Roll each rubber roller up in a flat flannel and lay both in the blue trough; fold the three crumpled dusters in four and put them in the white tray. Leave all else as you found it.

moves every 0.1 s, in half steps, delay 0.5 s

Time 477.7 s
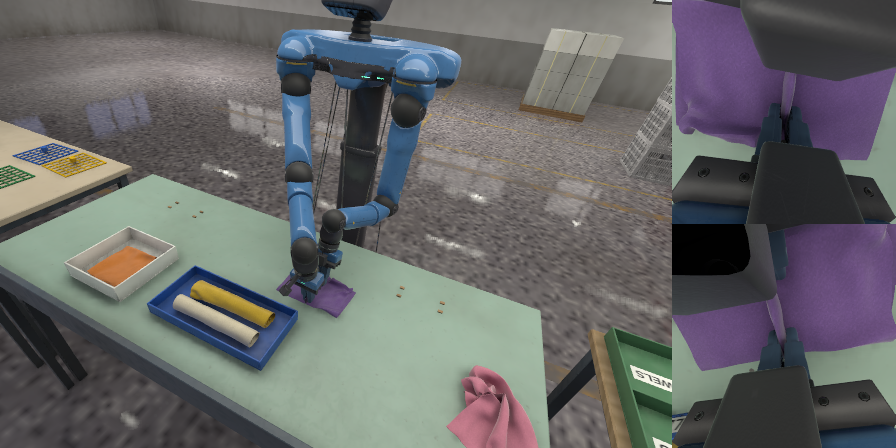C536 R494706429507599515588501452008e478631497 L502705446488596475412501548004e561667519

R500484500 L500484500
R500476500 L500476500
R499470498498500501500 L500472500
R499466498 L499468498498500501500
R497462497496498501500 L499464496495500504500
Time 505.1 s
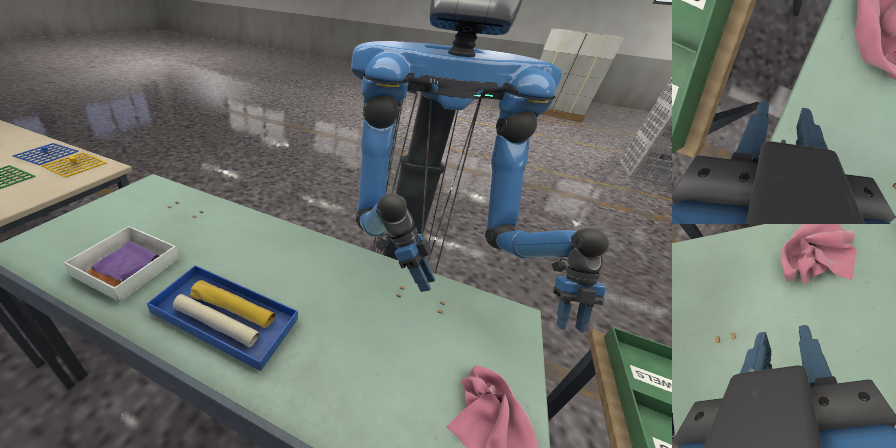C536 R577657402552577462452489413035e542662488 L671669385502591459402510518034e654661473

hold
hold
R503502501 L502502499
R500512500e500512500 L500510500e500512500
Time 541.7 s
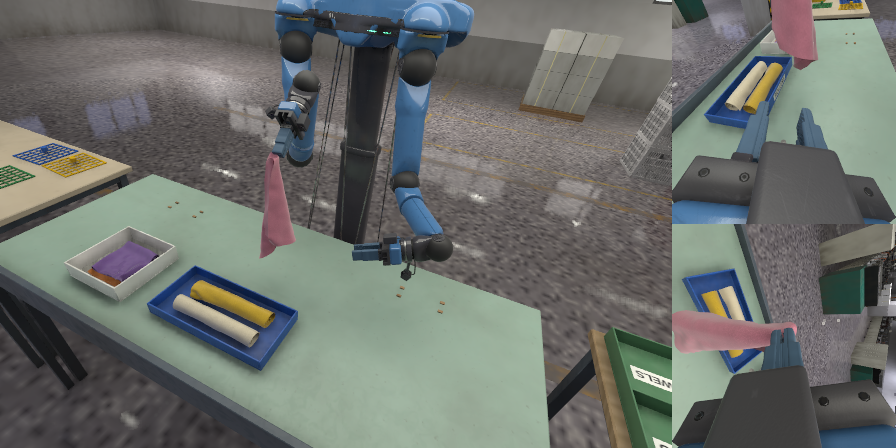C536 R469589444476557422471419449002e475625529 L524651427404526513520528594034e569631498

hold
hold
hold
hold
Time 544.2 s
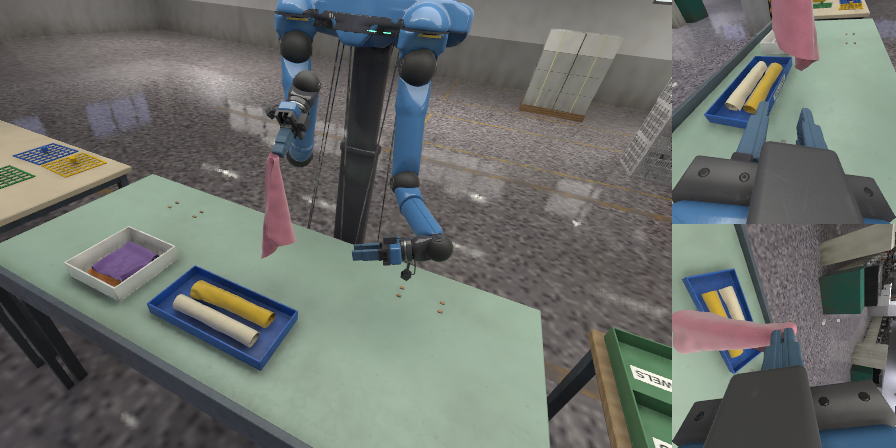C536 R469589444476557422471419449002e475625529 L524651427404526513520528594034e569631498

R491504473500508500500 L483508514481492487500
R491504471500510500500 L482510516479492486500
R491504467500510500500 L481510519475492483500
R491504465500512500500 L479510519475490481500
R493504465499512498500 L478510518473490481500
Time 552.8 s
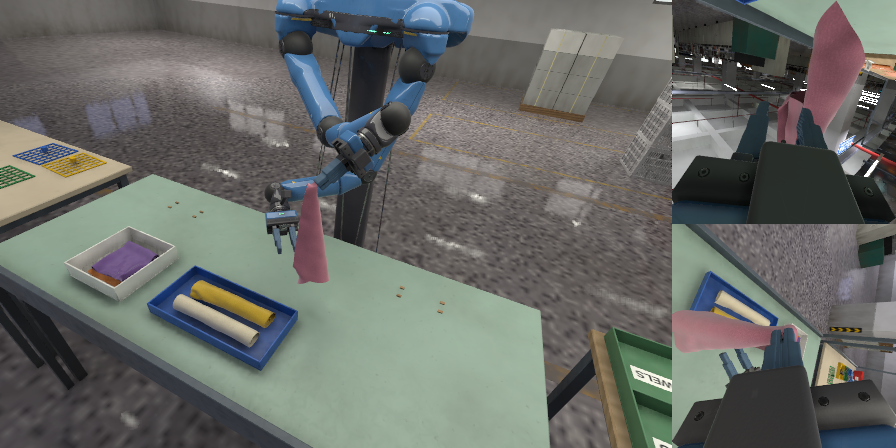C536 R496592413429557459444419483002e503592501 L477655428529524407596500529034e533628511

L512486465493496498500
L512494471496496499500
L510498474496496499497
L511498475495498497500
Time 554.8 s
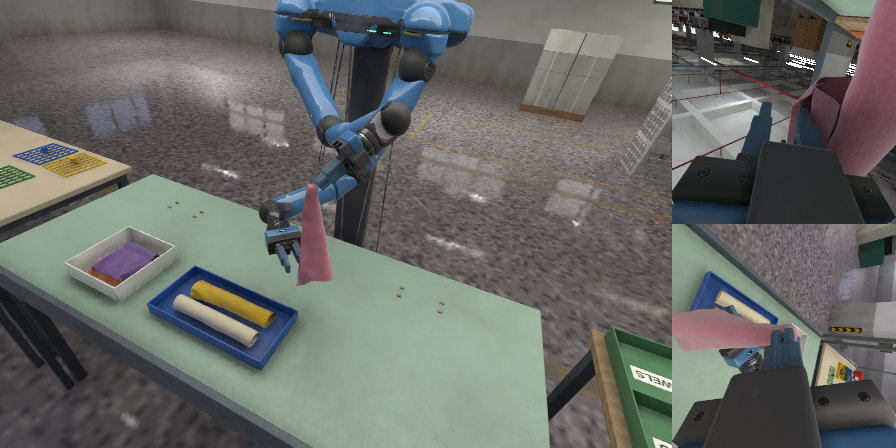C536 R496592413429557459444419483002e504592501 L486646401542509410591500542028e526621498

hold
hold
hold
hold
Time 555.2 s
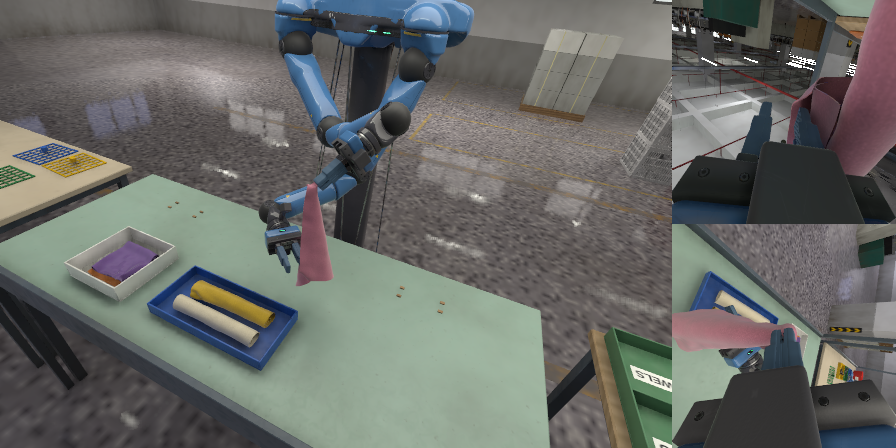C536 R496592413429557459444419483002e504592501 L486646401542509410591500542028e526621498

hold
hold
hold
hold
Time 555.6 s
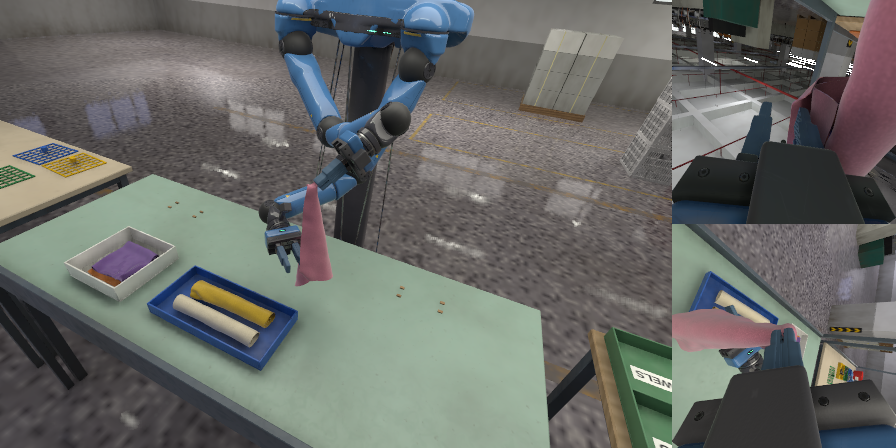C536 R496592413429557459444419483002e504592501 L486646401542509410591500542028e526621497

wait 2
L500504500
L499508498
L499510498
L499510498
L499510498
L499508498
L499508498
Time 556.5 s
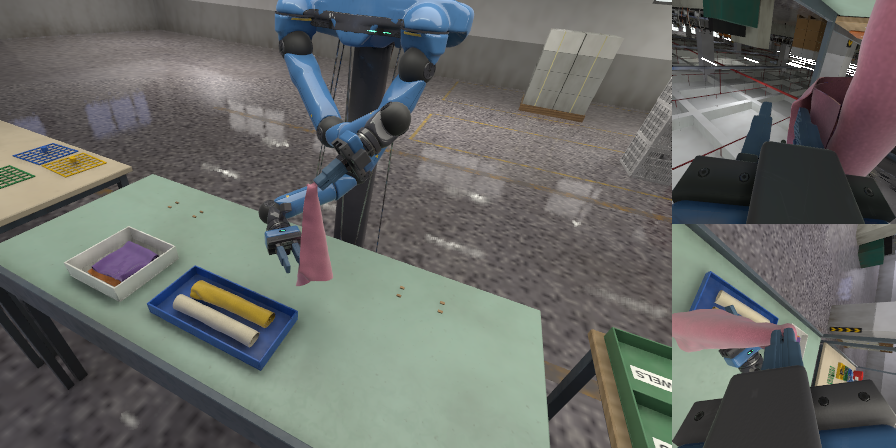C536 R496592413429557459444419483002e504592501 L486646401542509410591500542028e525621497

L499508498
L500510500
L500510500
hold
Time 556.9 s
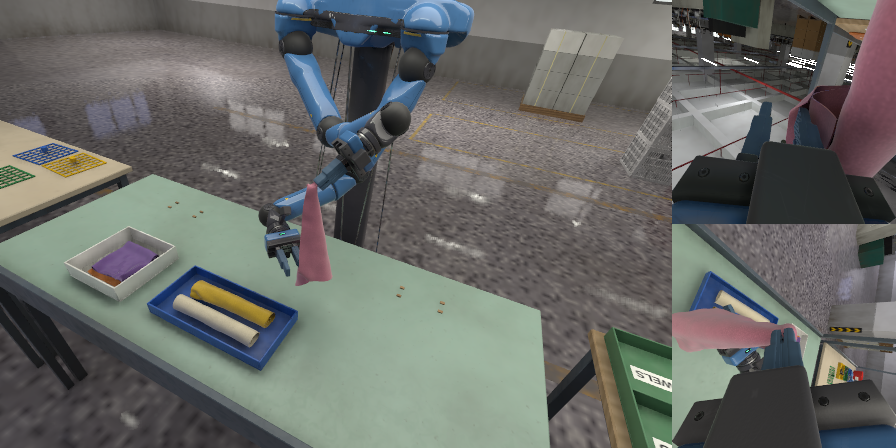C536 R496592413429557459444419483002e504592501 L485649401542509410591500542028e524620497

hold
hold
hold
hold
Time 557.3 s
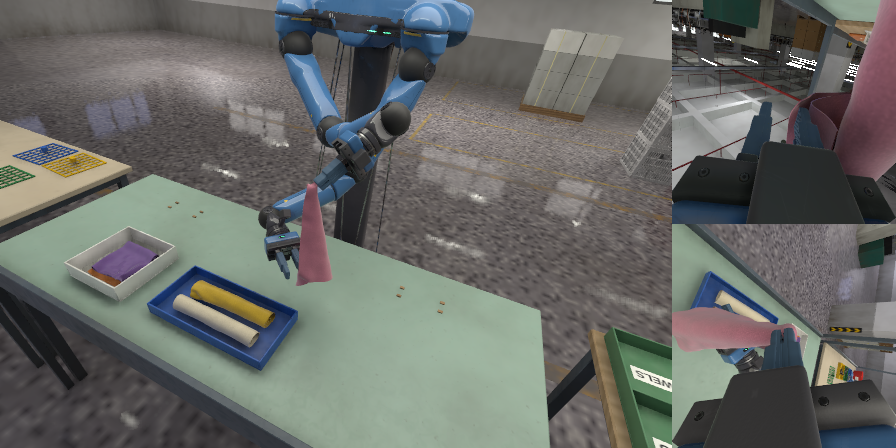C536 R496592413429557459444419483002e504592501 L485651400542509410591500542028e523619496

hold
R500500500500504500500 L495500510
R500500500499506498500 L490500520
R500498500499506498500 L486500528
R501498502499508498500 L485498530
R501498502501508497500 L487498530
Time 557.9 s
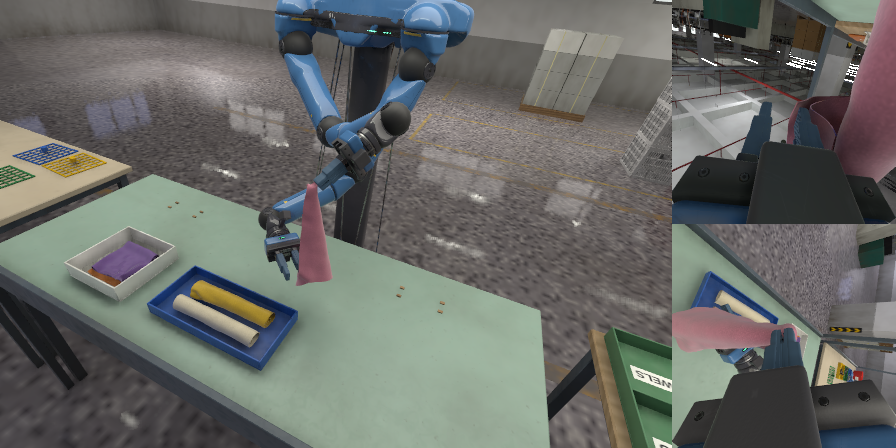C536 R496592413429557459444419483002e504592501 L485652400542509410591500542028e523619495

R501498502501508497500 L488500527
R500498500501510497500 L491500524
R500500500501512497500 L490500522
R500500500501514496500 L492498520500498500500
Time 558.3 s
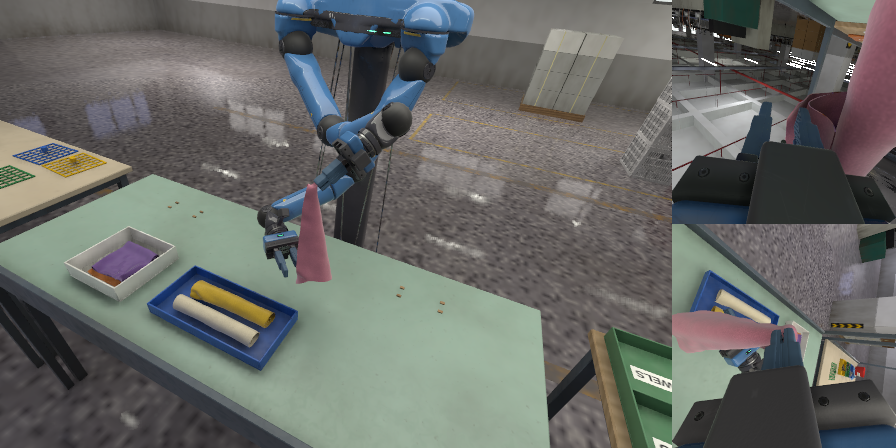C536 R496592412428558461443419485002e504590500 L483652404542509410591500542028e522619497

R500500500501514496500 L492496520
R500500500501514496500 L491496518
R501498502501514496500 L493498517
R501498502503514495500 L495496516498498501500
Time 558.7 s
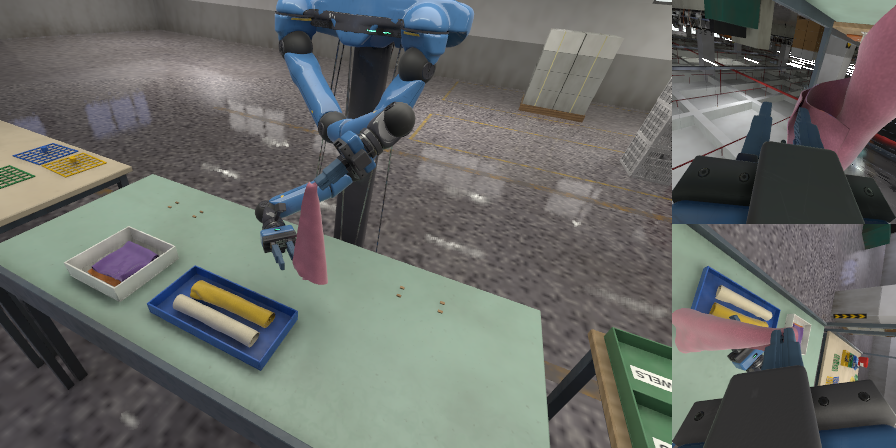C536 R496591413427559467441420489002e505586498 L481652410542509410591500542028e522620500

R500500500503514495500 L494496515498498501497
R500498500501512497500 L495498510
R500498500499508498500 L497500509
R501500502499504498500
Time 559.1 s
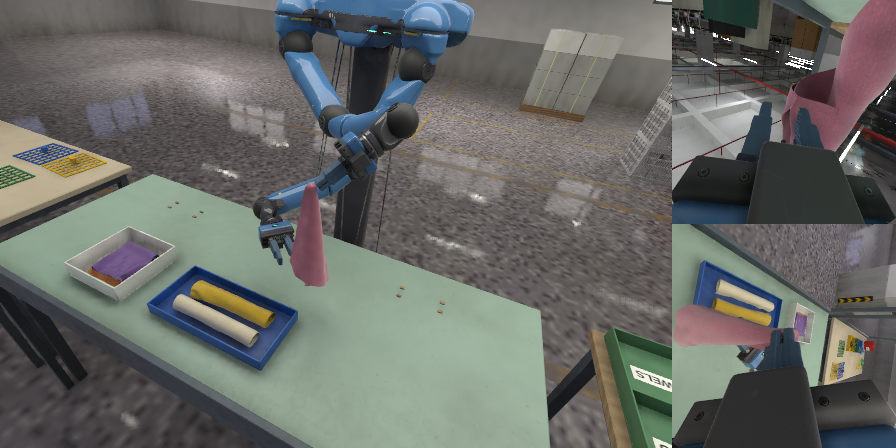C536 R496592413425562475438422495002e505580495 L479651414543509410590500543028e521620501

hold
L500498500
R500498500
hold
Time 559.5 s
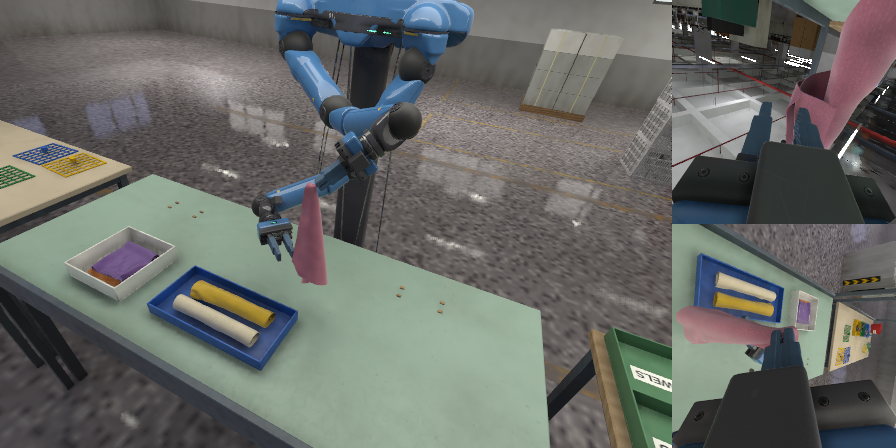C536 R496592413425564483435424500002e506573492 L477651417543509410590500544028e520620502

hold
hold
hold
hold
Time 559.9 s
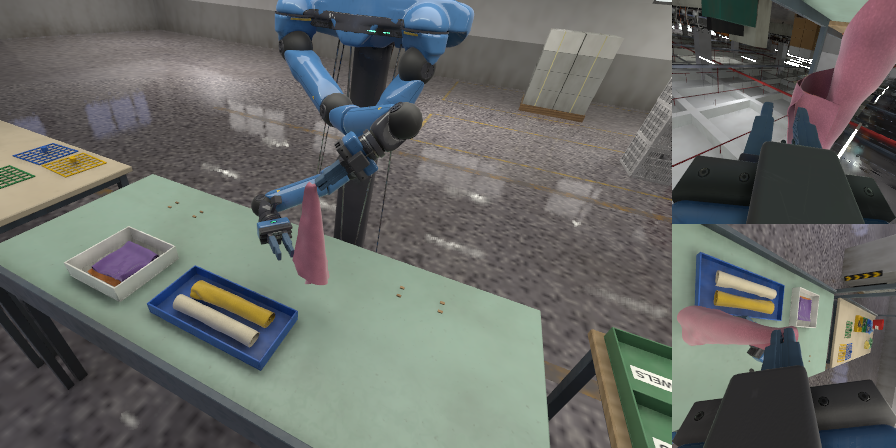C536 R496592413425564485435424502002e505572491 L477651418543509410590500544025e520620503

hold
hold
hold
hold
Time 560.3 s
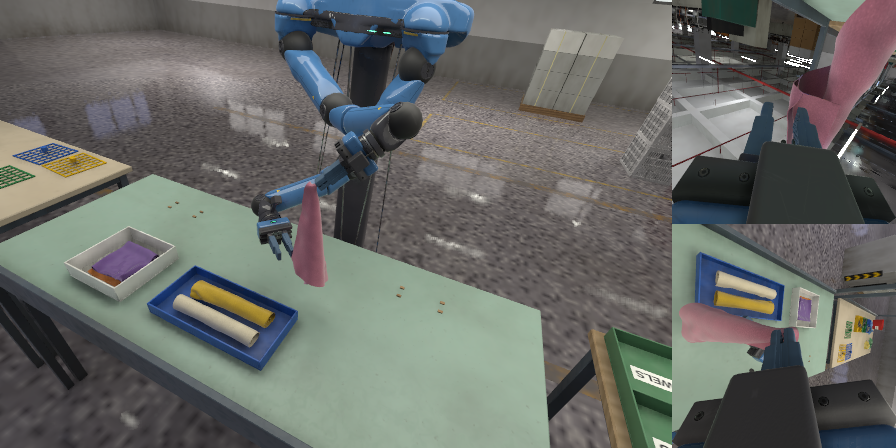C536 R496592413425564485435424501002e505571491 L477651418543509410590500544025e520620503

hold
hold
hold
hold
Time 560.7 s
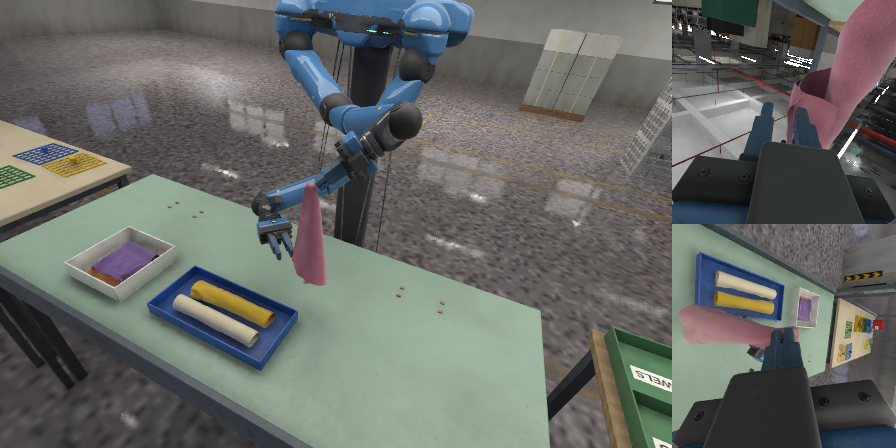C536 R496592413425564485435424501002e505571491 L477651418543509410590500544025e520620503

hold
hold
hold
hold
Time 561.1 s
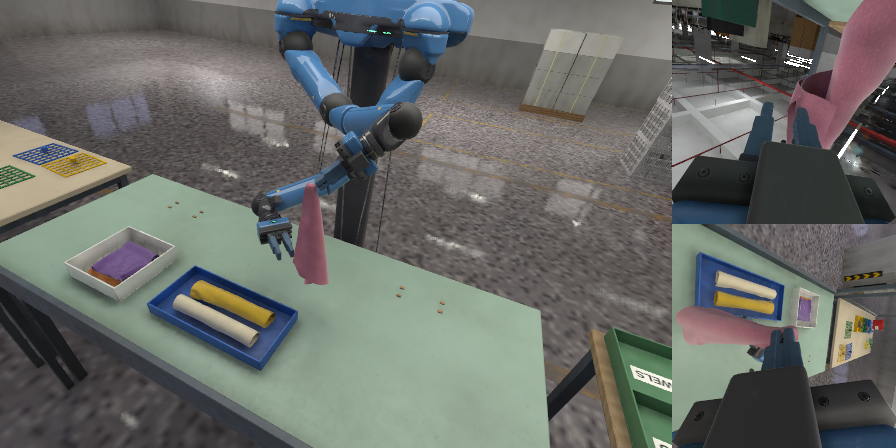C536 R496592413425564485435424501002e505571491 L477651418543509410590500544025e520620503

hold
hold
hold
hold
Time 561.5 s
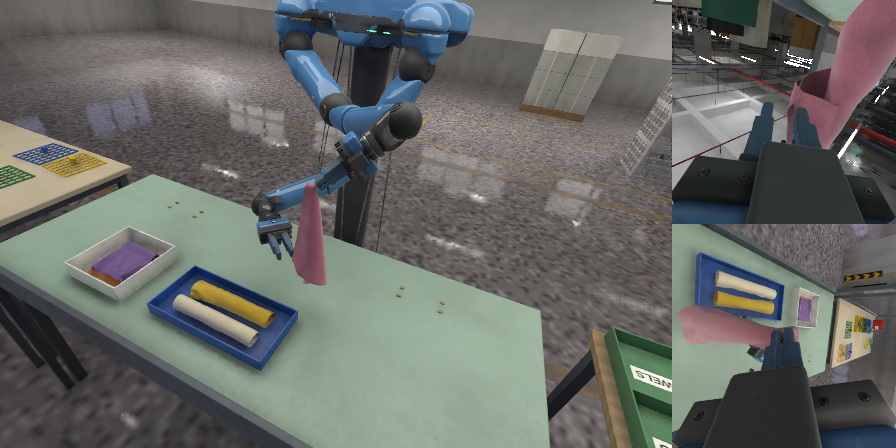C536 R496592413425564485435424501002e505571491 L477651418543509410590500544025e520620503

hold
hold
hold
hold
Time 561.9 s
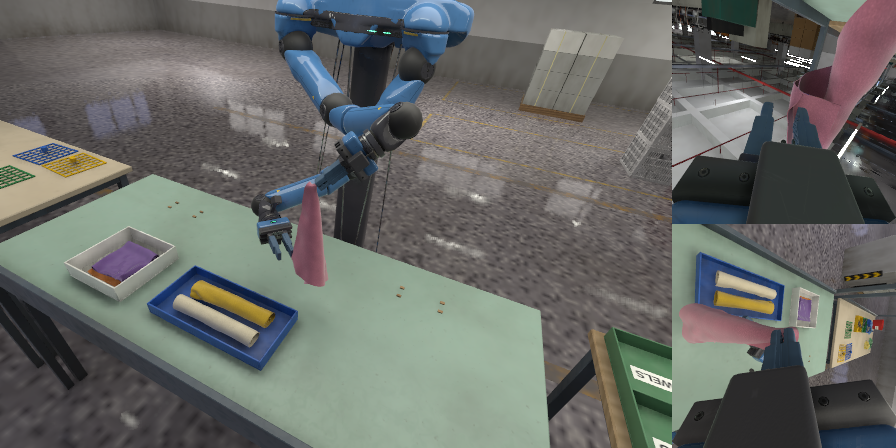C536 R496592413425564485435424501002e505571491 L477651418543509410590500544025e520620503

hold
hold
hold
hold
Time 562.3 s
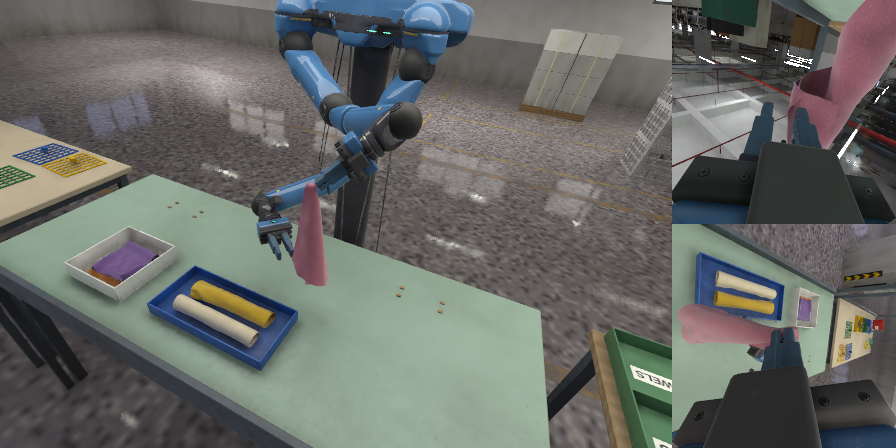C536 R496592413425564485435424501002e505571491 L477651418543509410590500544025e520620503

hold
hold
hold
hold
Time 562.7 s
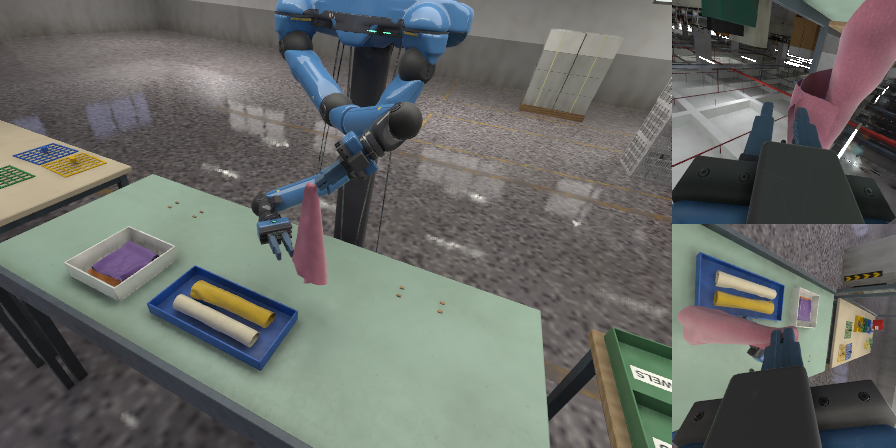C536 R496592413425564485435424501002e506571491 L477651418543509410590500544025e520620503

hold
hold
L501500502
L500500506498500507500
L501498508494502515500
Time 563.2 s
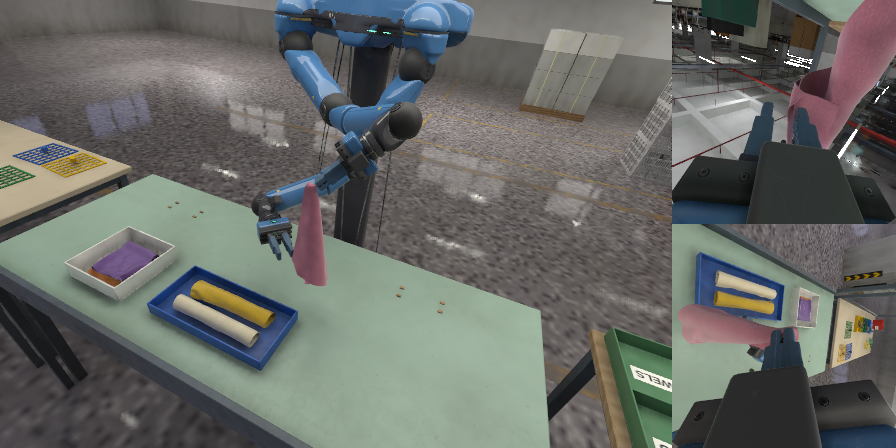C536 R496592413425564485435424501002e505571491 L477651418543509410590500544025e520620503

L501498510490504520500
L501500515488506523500
L501500516491506524500
L499498515490506526500
L499498515488506529500
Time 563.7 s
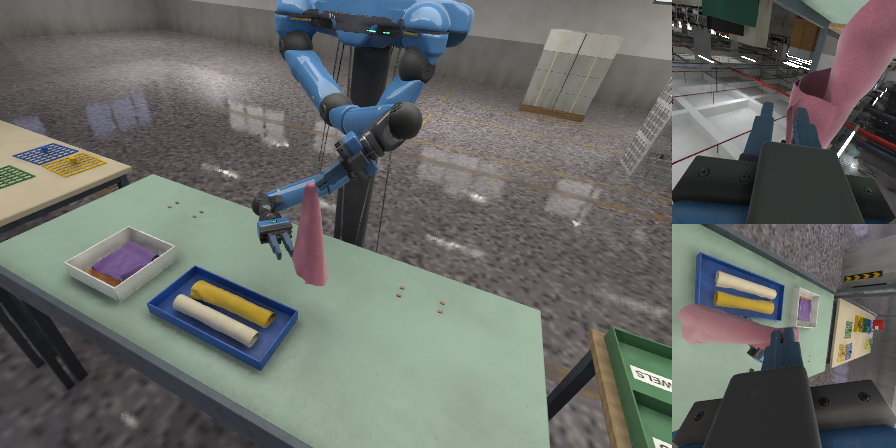C536 R496592413425564485435424501002e505571491 L477651418543509410590503544025e520620503

L501500515488506529500
L501500515488506529500
L501500516490506528500
L501498516491506530500
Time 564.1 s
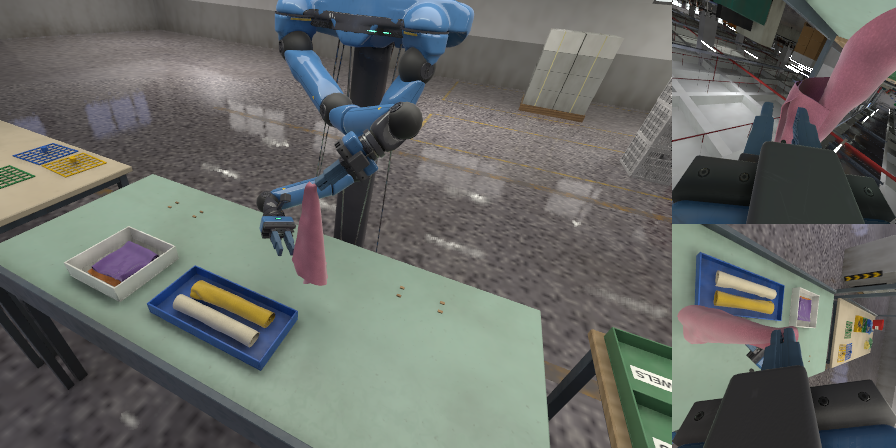C536 R496592413425564485435424501002e505571491 L477651421538509408590521539025e525623506

L503500516489506531500
L502500514491506530500
L502498512493506532500
L504500511493508532500
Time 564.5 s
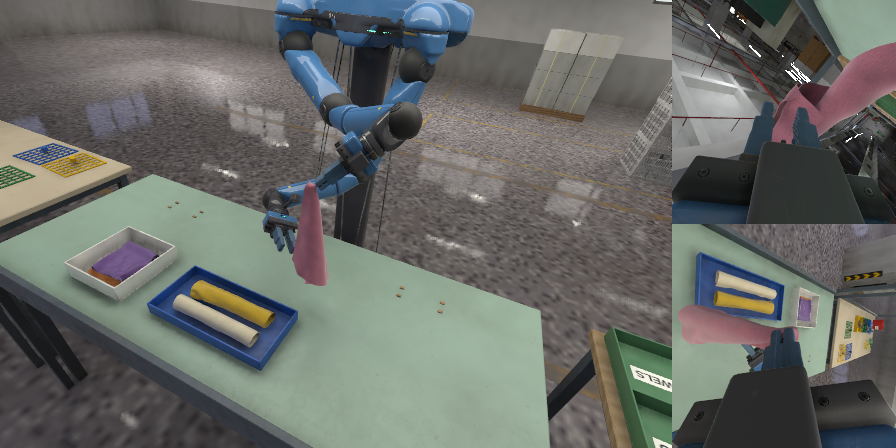C536 R496592413425564485435424501002e505571491 L477651424532509406584544532025e530626509

L504500511493508530500
L508500510493508532500
L509498510494508533500
L509498510494508533500
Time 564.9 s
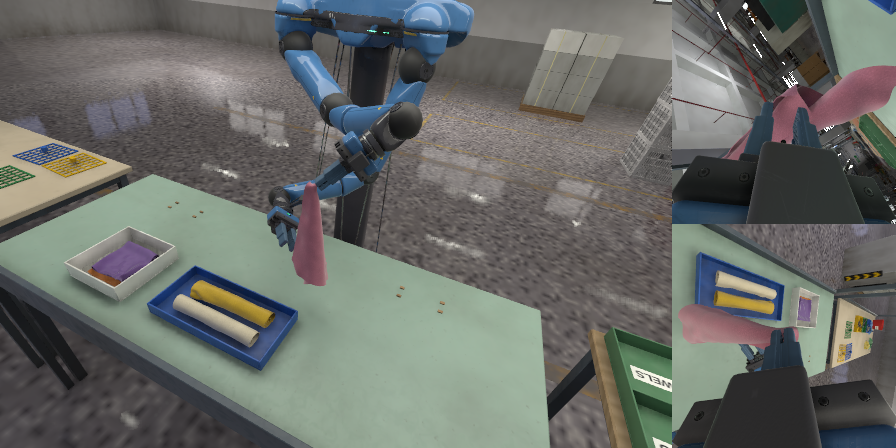C536 R496592413425564485435424501002e505571491 L478651428524509403570567524025e536629512

L509500510495508535500
L511500509497508537500
L513500508497508537500
L515500508497510535500
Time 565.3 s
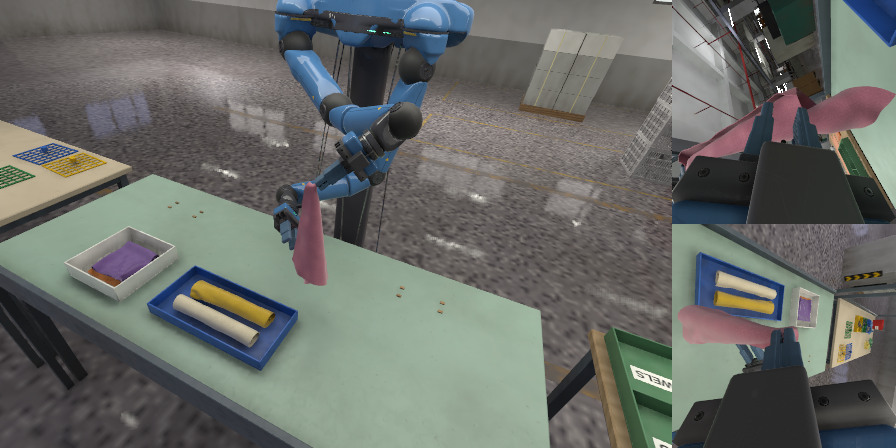C536 R496592413425564485435424501002e505571491 L479651430516509402553583516025e542631515

L515500506497510535500
L515498506499508536500
L515498506501508535500
L514500504501510535500
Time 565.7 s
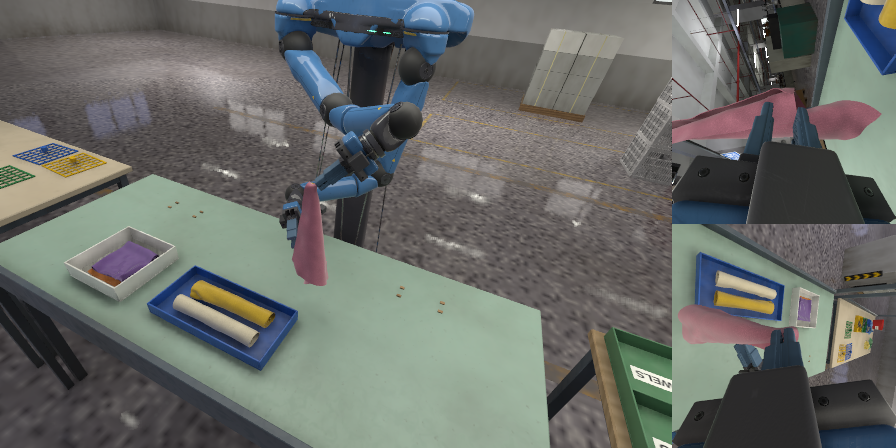C536 R496592413425564485435424501002e505571491 L481651432507510401529595511025e550633518

L512500505501510535500
L512500505503508535500
L511500503503508535500
L511498501504508532500
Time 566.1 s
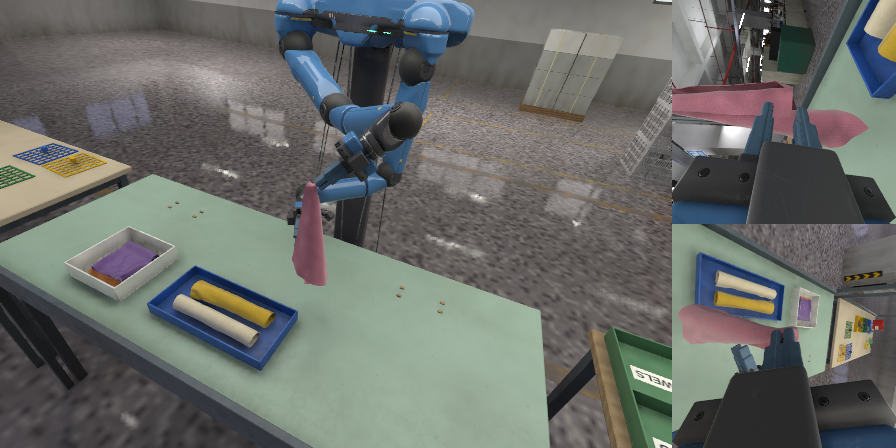C536 R496592413425564485435424501002e505571491 L484651434498509400502600509025e558634521

L509500501506508532500
L506500500506508532500
L508500499506506532500
L508500499508506531500
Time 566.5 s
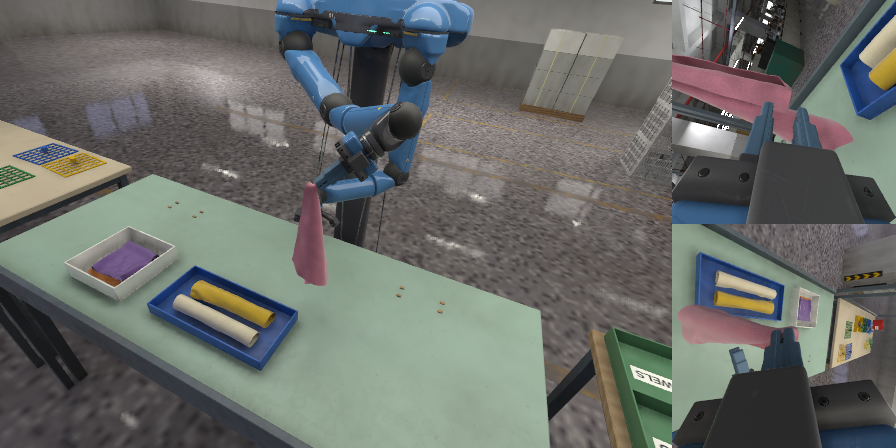C536 R496592413425564485435424501002e505571491 L487651435489509401476596511025e566634524

L508500499509508533500
L508498499509506533500
L508500499511506532500
L506500498511508532500
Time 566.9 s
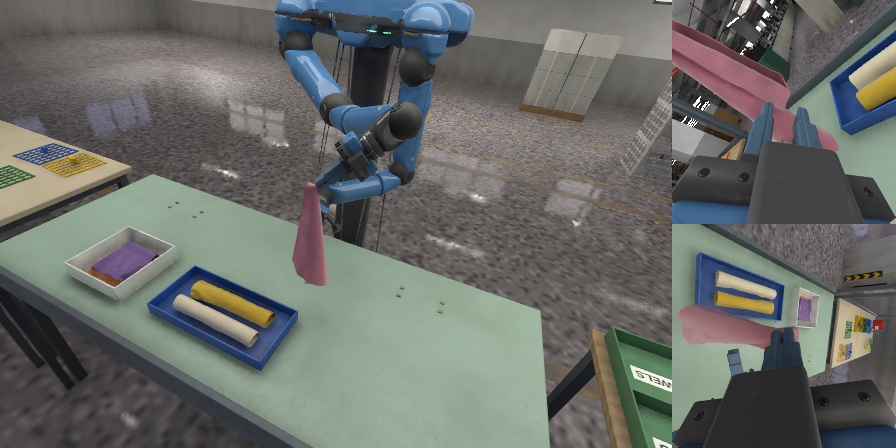C536 R496592413425564485435424501002e505571491 L489651434481509402453587517025e571634527

L506500498511508532500
L508500499511506532500
L508498499512506532500
L506500500512506530500
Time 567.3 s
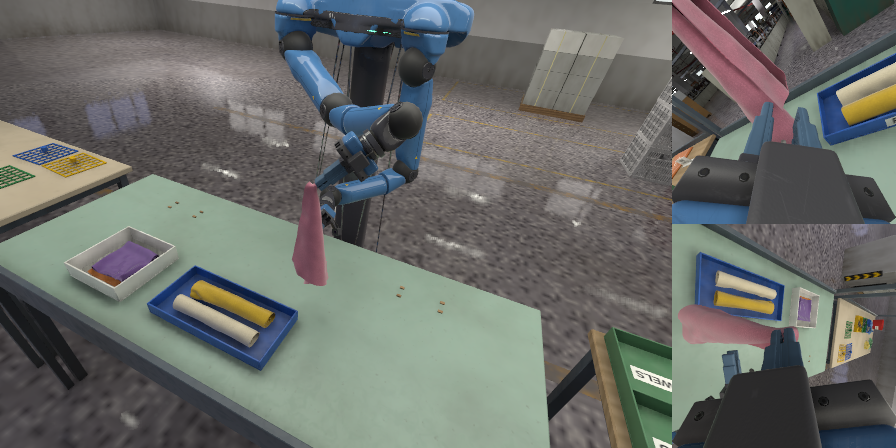C536 R496592413425564485435424501002e505571491 L491651434474510404434571525025e575634529

L506500500512506530500
L506498498511506528500
L506498498511506526500
L506500500510506524500
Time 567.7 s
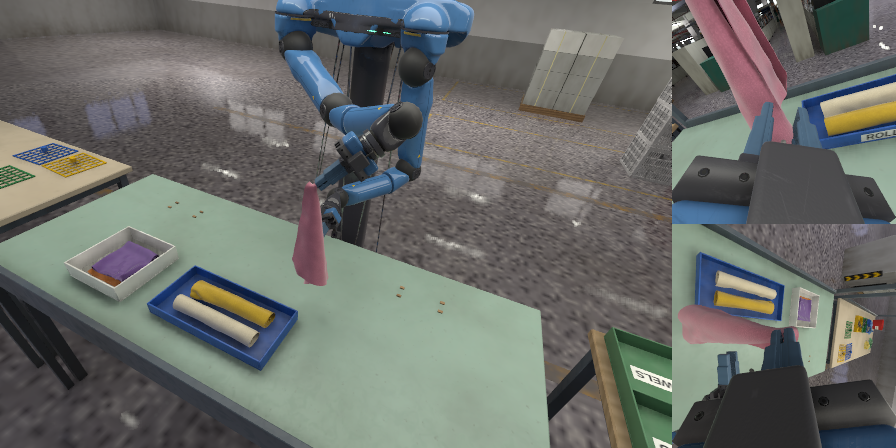C536 R496592413425564485435424501002e505571491 L492651434467510406422553533025e578633532

L506500500510504524500
L506498498509504522500
L504498499508504518500
L504500499507504515500
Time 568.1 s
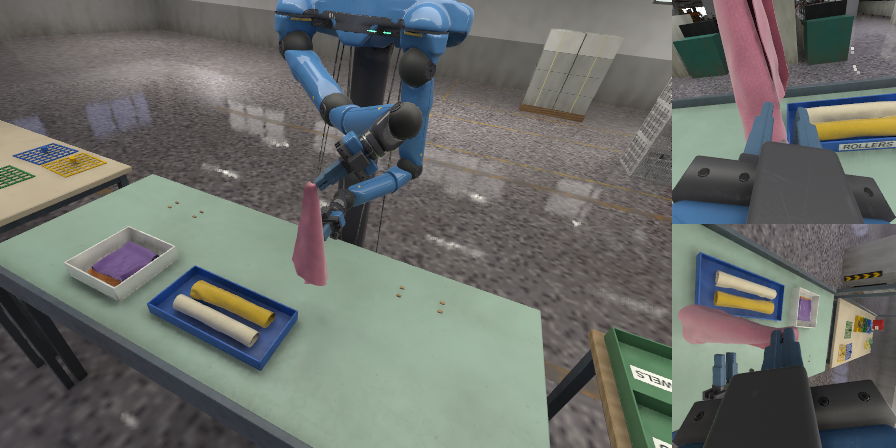C536 R496592413425564485435424501002e505571491 L494651433460510409414530541025e580632535

L503500501506504513500
hold
L500500500501500502500
hold
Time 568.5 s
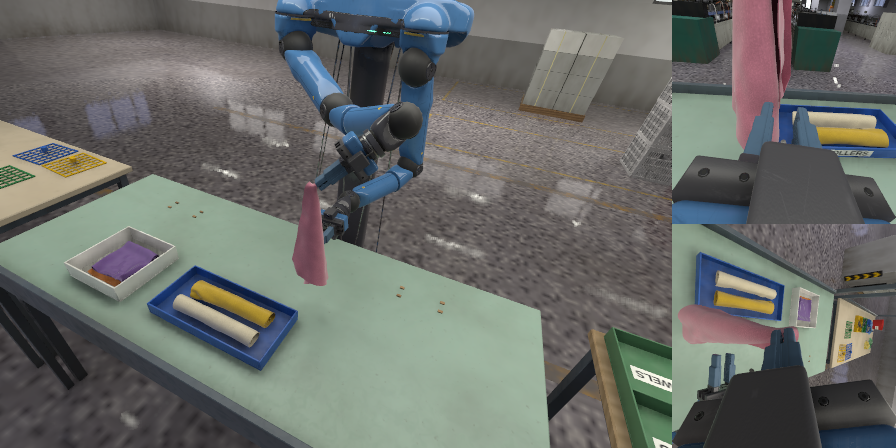C536 R496592413425564485435424501002e505571491 L495651433454509412412509547025e581632538

hold
L496500493500492500500
L491500486502484499500
L486502483502480499500
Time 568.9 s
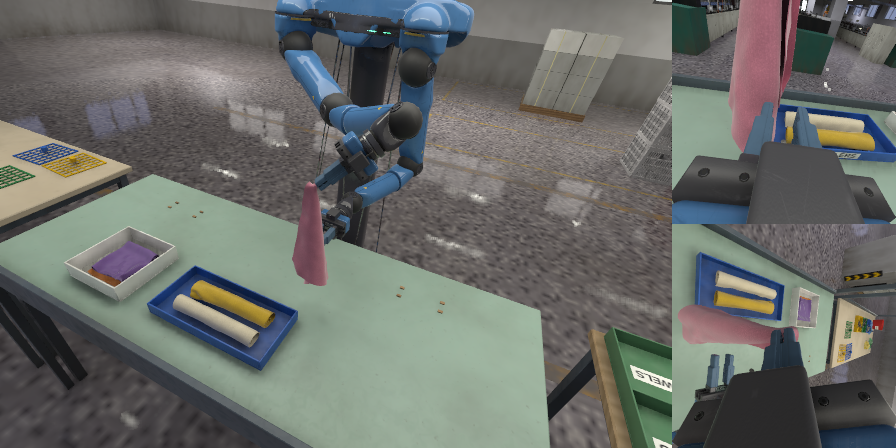C536 R496592413425564485435424501002e505571491 L496651433452509413413500549025e581632539

L486504482502478499500
L486502482500478500500
L486502482498478501500
L486502483498480501500
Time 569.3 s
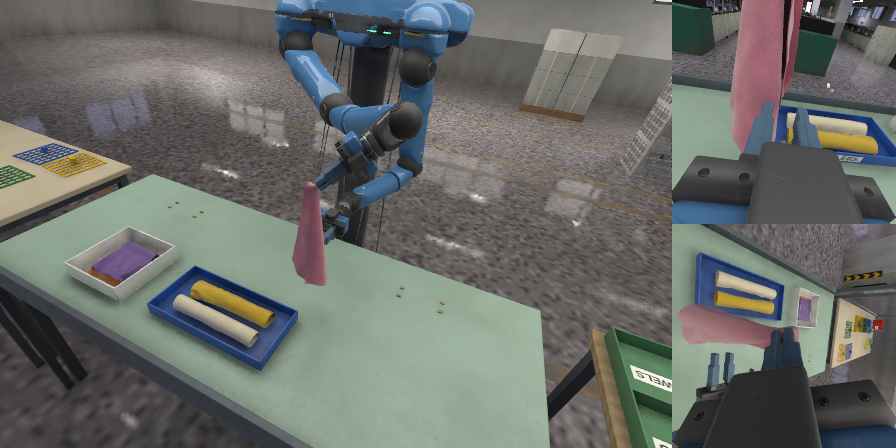C536 R496591413425564485435424501002e505571491 L495651432456509411411500545025e580632538

L489500485500484500500
L491498486500490500500
L491498486500494500500
L492498488500494500500
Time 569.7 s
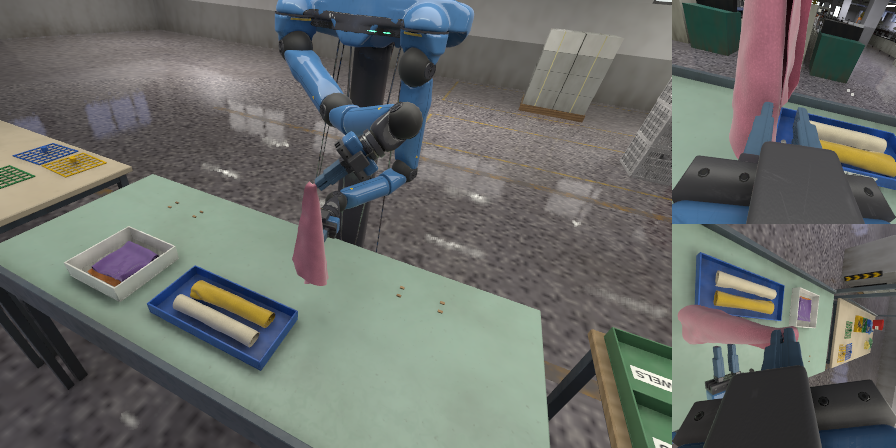C536 R496592413425564485435424501002e506571491 L492652428471509405404500529025e575633531

L494500489
L494500489500496500500
L495500491
hold
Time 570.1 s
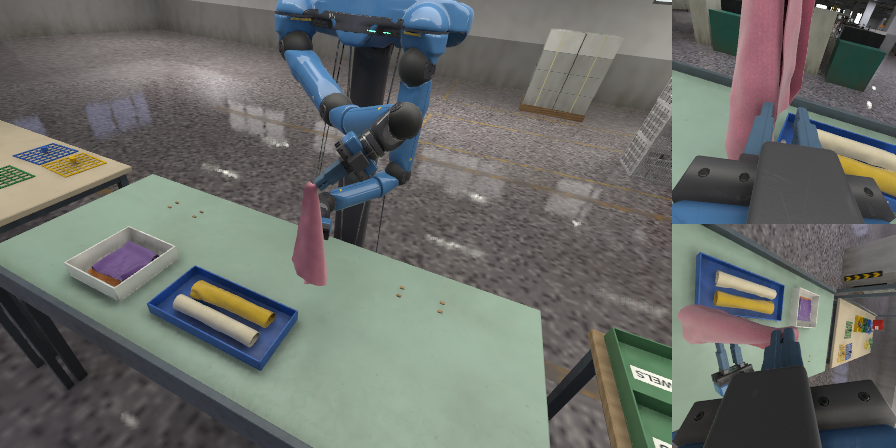C536 R496592413425564485435424501002e506571491 L489652424481509402402500519025e568634525

hold
hold
hold
hold
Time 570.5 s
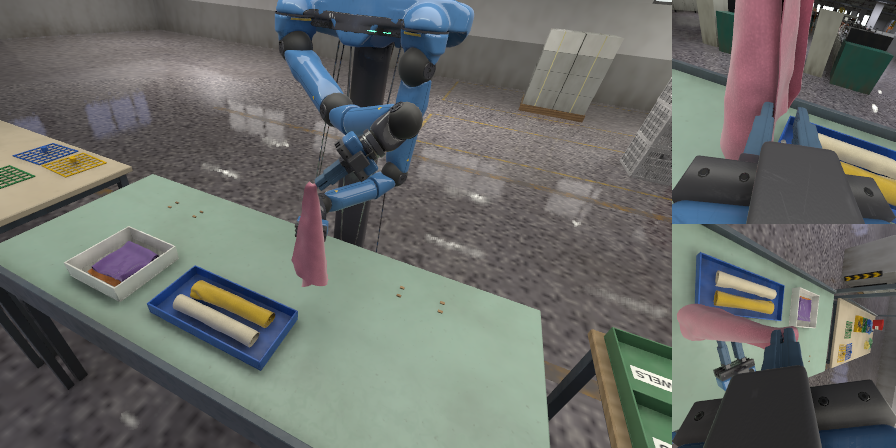C536 R496592413425564485435424501002e506571491 L488652422484509402401500516025e564634523

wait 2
L497500497500504500500
L492500494500508500500
L492500494500508500500
L492500494500508500500
L491500492500510500500
